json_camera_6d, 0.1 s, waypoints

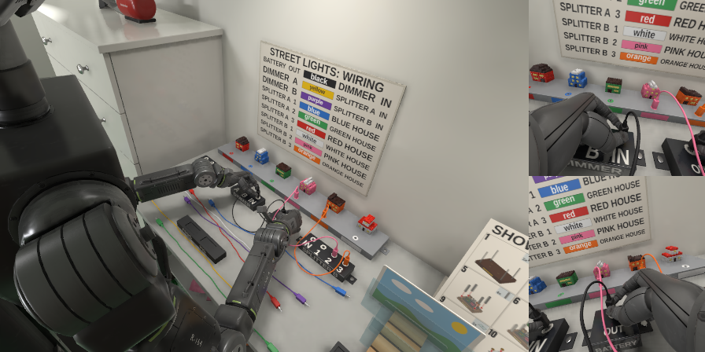R 61 119 912, -24 -6 97, 94 -25 22, 0, tips 14 32 104, 13 50 105, 5 37 53, -9 36 47, -18 35 43. L -27 55 984, 66 71 23, -37 58 -73, 1, tips 14 -29 103, 14 -47 105, 6 -38 53, -8 -36 47, -18 -35 43. Base. Camera 701, 5 -78 -62
{"right": {"position": [0.061, 0.119, 0.912], "rotation": [-0.233, -0.965, -0.118, 0.942, -0.254, 0.219], "gripper": 0.000, "thumb": [0.014, 0.032, 0.104], "index": [0.013, 0.050, 0.105], "middle": [0.005, 0.037, 0.053], "ring": [-0.009, 0.036, 0.047], "little": [-0.018, 0.035, 0.043]}, "left": {"position": [-0.027, 0.055, 0.984], "rotation": [0.650, -0.398, -0.647, -0.373, 0.575, -0.728], "gripper": 0.001, "thumb": [0.014, -0.029, 0.103], "index": [0.014, -0.047, 0.105], "middle": [0.006, -0.038, 0.053], "ring": [-0.008, -0.036, 0.047], "little": [-0.018, -0.035, 0.043]}, "base": [0.000, 0.000, 0.000]}

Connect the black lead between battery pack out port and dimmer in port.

{"right": {"position": [0.060, 0.126, 0.917], "rotation": [-0.226, -0.968, -0.110, 0.943, -0.246, 0.223], "gripper": 0.000, "thumb": [0.018, 0.060, 0.088], "index": [0.019, 0.020, 0.089], "middle": [0.005, 0.037, 0.053], "ring": [-0.009, 0.036, 0.048], "little": [-0.018, 0.034, 0.044]}, "left": {"position": [-0.028, 0.063, 0.989], "rotation": [0.654, -0.400, -0.643, -0.372, 0.570, -0.733], "gripper": 0.000, "thumb": [0.017, -0.057, 0.090], "index": [0.019, -0.018, 0.088], "middle": [0.006, -0.038, 0.052], "ring": [-0.008, -0.036, 0.047], "little": [-0.018, -0.035, 0.042]}, "base": [0.000, 0.000, 0.000]}
